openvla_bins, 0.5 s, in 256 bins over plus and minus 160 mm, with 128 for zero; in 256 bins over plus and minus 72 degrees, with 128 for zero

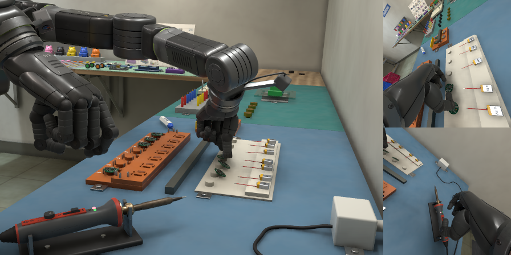R -150 39 536, -3 97 24, 97 8 -22, 15, tips 17 26 107, 18 68 108, 6 43 74, -10 40 66, -22 39 60. L 66 58 880, -3 97 25, 13 25 -96, 18, tips 17 -24 106, 17 -70 107, 7 -43 74, -10 -40 66, -21 -39 59. Base. Camera 1066, 3 -97 -25

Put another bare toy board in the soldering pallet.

128 128 128 128 128 128 40 128 128 128 128 128 128 128 128 128 128 128 128 128 128 128 128 133 128 128 128 128 28 129 124 128 129 132 128 128 128 128 128 128 128 128 128 128 128 128 128
